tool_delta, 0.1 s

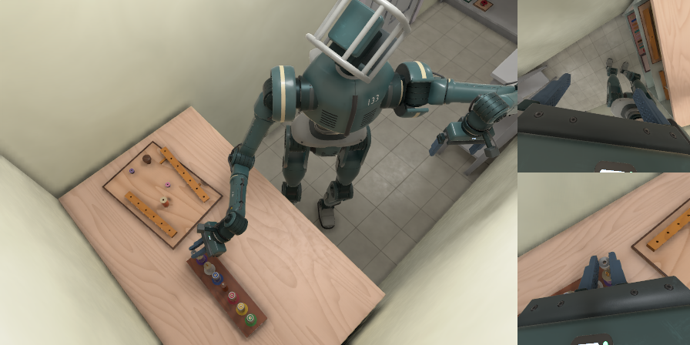R -239 1280 339, -73 63 -28, -36 0 93, 19. L 564 966 557, 0 100 0, -100 0 -3, 110. Base. Camera 1421, -1 89 45, 100 1 0

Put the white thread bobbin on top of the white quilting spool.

R487465483501499500497 L500500500
